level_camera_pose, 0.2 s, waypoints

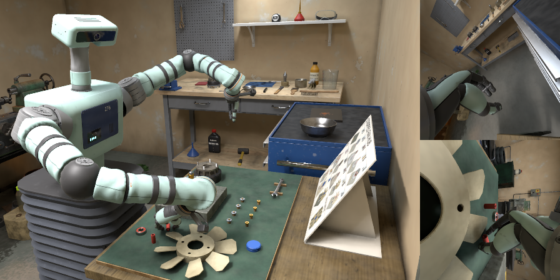R -143 560 869, -5 82 57, -100 0 -9, 12, tips 12 22 105, 12 56 106, 6 37 62. L 84 390 1416, 0 100 0, 11 0 -99, 24, tips 12 -21 105, 20 -57 105, 6 -57 105. Base. Camera 583, -1 32 95, 100 4 0
R464640467495582557400500491012t500500500i500500500m500500500 L521597604500600500511500401024t500500500i500500500m500500500 B500500500

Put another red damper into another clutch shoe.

R464640467495582557400500491000t501506500i501493500 L521597604500600500511500401023t500500499
